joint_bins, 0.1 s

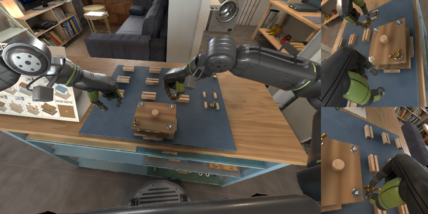R joints 89 47 -78 121 78 -65 27, 430 -73 130, 2 1 -100, 65 76 2, 5, tips 15 31 125, 16 57 126, 6 45 63, -10 42 56, -22 42 51. L joints 93 62 -78 123 105 -64 -10, 381 144 145, 0 0 -100, -34 94 0, 15, tips 15 -26 124, 15 -68 126, 6 -43 74, -10 -40 66, -22 -39 59. Torso joints 314. Base. Head -4 51. Camera 98 -5 476, 63 -4 -78, -7 -100 0

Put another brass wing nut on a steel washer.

126 129 127 131 125 129 130 0 128 128 128 128 128 128 128 128 128 128 128 128 128 128 128 128 128 128 128 128 128 128 40 128 128 128 128 128 128 128 128 128 128 128 128 128 128 128 128 128 128 128 128 128
